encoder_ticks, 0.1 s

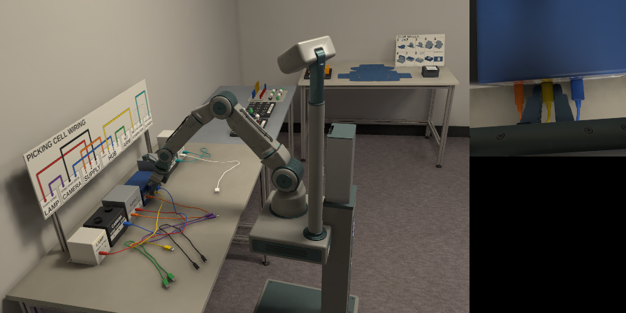R joints 2 36 7 99 -6 18 2, 690 41 48, 45 6 -89, 10 -99 -1, 15. Torso joints 483. Base. Camera -282 1405 980, 34 -83 -44, -94 -34 -8
2068,2462,2123,3172,1977,2253,2075,15,483,0,0,2048

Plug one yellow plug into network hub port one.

2068,2460,2124,3175,1977,2253,2075,0,483,0,0,2048
